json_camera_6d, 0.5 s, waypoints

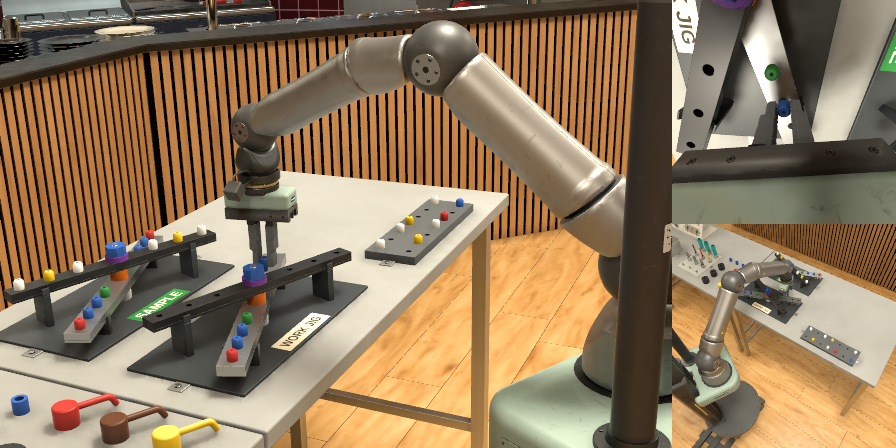R -119 57 1531, 4 94 33, -96 -5 28, 15. Base. Camera 1422, -4 -94 -33
{"arm": {"position": [-0.119, 0.057, 1.531], "rotation": [-0.285, 0.327, -0.901, -0.957, -0.054, 0.283], "gripper": 0.015}, "base": [0.000, 0.000, 0.000]}

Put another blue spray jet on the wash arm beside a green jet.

{"arm": {"position": [-0.117, 0.062, 1.534], "rotation": [-0.285, 0.327, -0.901, -0.958, -0.054, 0.283], "gripper": 0.000}, "base": [0.000, 0.000, 0.000]}
